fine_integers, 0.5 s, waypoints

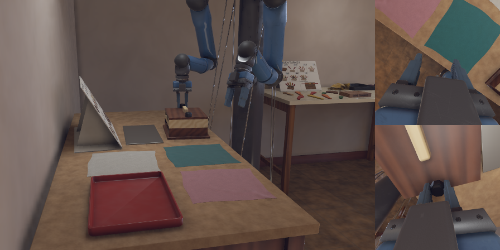R 231 -185 119, 0 1 -100, 65 -76 -1, 28. L 439 250 209, 44 4 -90, -22 -96 -15, 64. Base. Camera 1623 965 460, -76 -61 -24, -63 78 1
23051,-18533,11859,-29333,-10881,-38,2830,43852,25014,20891,-29436,3786,-6676,6425,0,0,0

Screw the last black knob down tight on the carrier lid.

23025,-18533,11860,-31165,-1931,-147,2237,43870,24997,20889,-29436,3787,-6673,6425,2,-5,4
